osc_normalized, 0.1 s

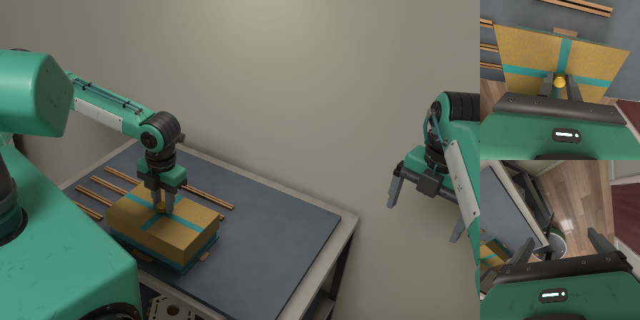R 646 -302 316, 0 0 -100, 0 -100 0, 110. L 462 218 119, 0 0 -100, 22 -97 0, 27. Base. Camera -39 -472 858, 61 55 -58, 70 -72 5

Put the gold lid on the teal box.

[0.000, 0.000, 0.000, 0.000, 0.000, 0.000, -1.00, 0.001, -0.002, -0.011, 0.000, 0.000, 0.000, 1.00, 0.000, 0.000, 0.000]
